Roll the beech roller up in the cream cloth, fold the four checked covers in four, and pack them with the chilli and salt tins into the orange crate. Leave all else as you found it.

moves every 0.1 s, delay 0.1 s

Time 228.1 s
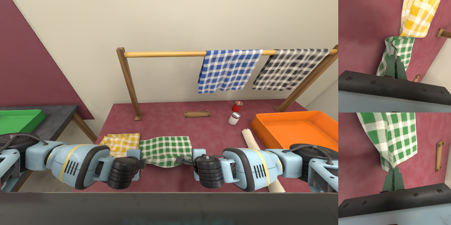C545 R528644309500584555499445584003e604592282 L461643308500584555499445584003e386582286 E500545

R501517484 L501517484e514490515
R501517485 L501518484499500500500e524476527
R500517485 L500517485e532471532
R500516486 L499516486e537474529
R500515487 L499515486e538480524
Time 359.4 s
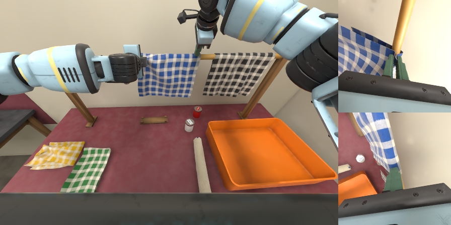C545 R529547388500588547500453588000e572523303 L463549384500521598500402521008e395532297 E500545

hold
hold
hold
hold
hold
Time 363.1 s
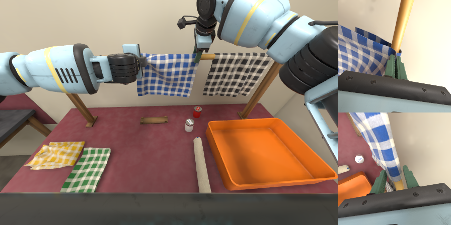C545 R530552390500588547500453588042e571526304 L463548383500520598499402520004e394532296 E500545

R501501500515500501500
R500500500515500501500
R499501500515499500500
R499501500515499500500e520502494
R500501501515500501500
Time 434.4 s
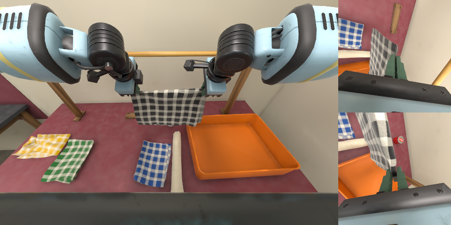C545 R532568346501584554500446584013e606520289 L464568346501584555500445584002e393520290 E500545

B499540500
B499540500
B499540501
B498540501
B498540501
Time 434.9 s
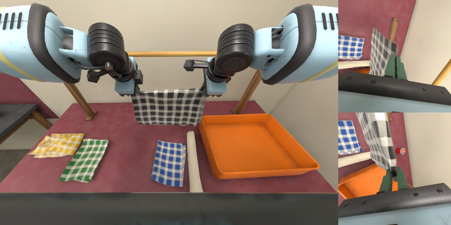C545 R532568346501584554500446584013e606520289 L464568346501584555500445584002e393520290 E500545

B499540501
B499539501
B499538501
B499537501
B499537501
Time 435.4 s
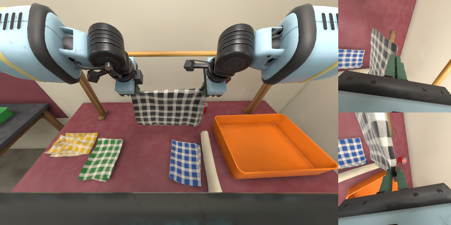C545 R532568346501584554500446584013e606520289 L464568346501584554500446584002e393520290 E500545

B499535500
B499534500
B499532501
B499530501
B499529501
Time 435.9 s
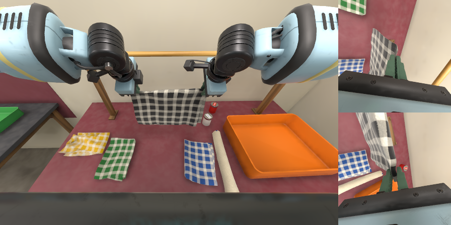C545 R532568346501584554500446584013e604520289 L464568346501584555500445584002e391520290 E500545

B499527500
B499525500
B499523501
B500521501
B500518500
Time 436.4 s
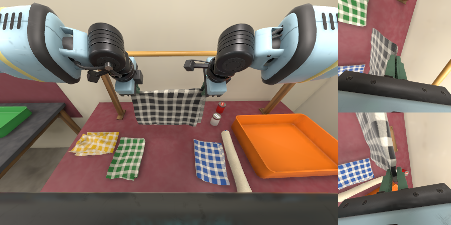C545 R532568346501584554500446584013e605520289 L464568346501584555500445584002e392520290 E500545

B499516500
B499514500
B500511500
B500509500
B500506501
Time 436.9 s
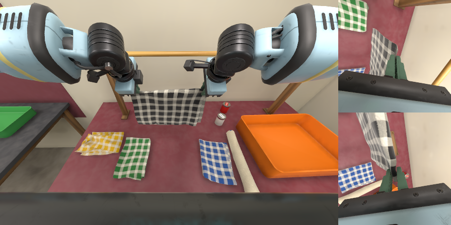C545 R532568346501584554500446584013e604520289 L464568346501584555500445584002e391520290 E500545

B500504500
hold
hold
hold
hold
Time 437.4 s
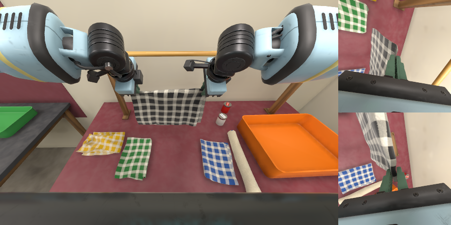C545 R532568346501584554500446584013e604520289 L464568346501584555500445584002e391520290 E500545

hold
hold
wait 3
R504507503 L504507504
R509515506 L509515508499500500500
R514523510 L514523512499501500500
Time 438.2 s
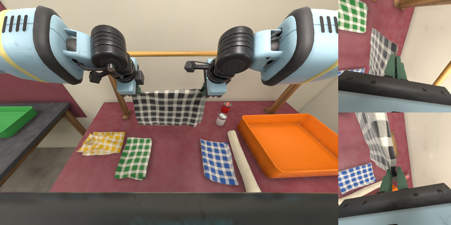C545 R534570347501584554500446584013e605521289 L465570347501584554500446584002e392521291 E500545

R515527512500501500500 L516527514499501500500
R514529513 L514529514499501500500
R511528512 L511528514499501500500
R508527511e502512502 L508528513499501500500
R506527511500501500500e499511504 L505528512
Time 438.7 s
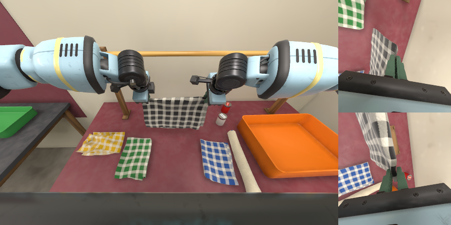C545 R540585353501584554500446584013e608529290 L472584355501585552501448585002e399528298 E500545

R503527512e497512506 L503527512
R501528511e496514507 L502528511499500500500
R500523508e497512505 L502523508
R500520502e499510503 L500520502
R500516491e503507499 L499517491
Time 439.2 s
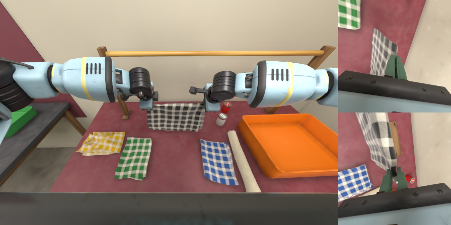C545 R542599358502584554501446584013e607536292 L473598360502586551502449586002e404536301 E500545

R499514481e506506497 L499513481
R499511475e507504496 L499510476
R499514473e507506496 L498514473
R499513475e506506497 L499514474
R499514476e505506497 L499515476
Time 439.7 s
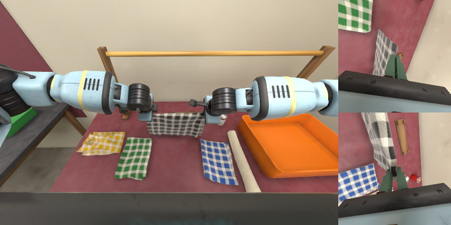C545 R541607347502584555501445584013e610540291 L473606348502585552502448585002e400539301 E500545

R499519476e504509499 L498519476
R499517476500500501500e505509498 L499516477500500499500
R499519476 L499519476
R499519476 L499518476e499508501
R499519476 L498519477
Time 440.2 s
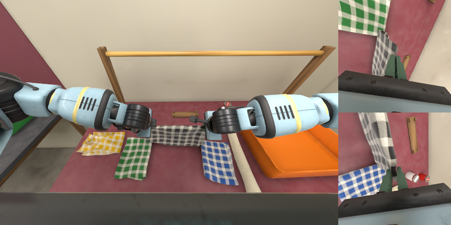C545 R541617333501584555502445584013e611545290 L472616335502586552501448586002e399544301 E500545

R499520477 L498520477
R499520477 L499520477
R499520477 L499520477
R499521478 L499521478
R499521478e495514502 L499522478
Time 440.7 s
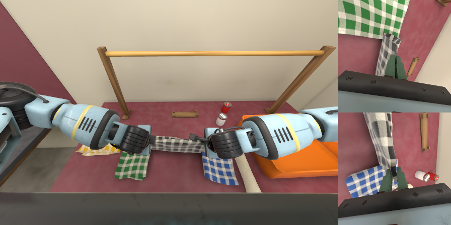C545 R540627322501584555501445584013e611552290 L471626324502586552502448586002e399550301 E500545

R499521478 L499522478
R499522478499500500500 L499521478
R499523479 L499522479e505517501
R499521480 L499521480e505516500
R499519480 L499520481e505517499
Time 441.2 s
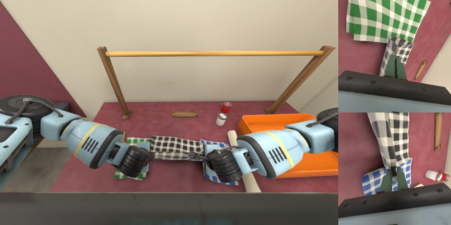C545 R540639311502584554501446584013e609561291 L471638313502586552502448586002e401560301 E500545

R499519481 L499519481e505518499
R499519482 L499518482e505518499
R500518483 L500517483e505517498
R499516484e499521494 L500517484e505516498
R499517484e501525490 L499517484
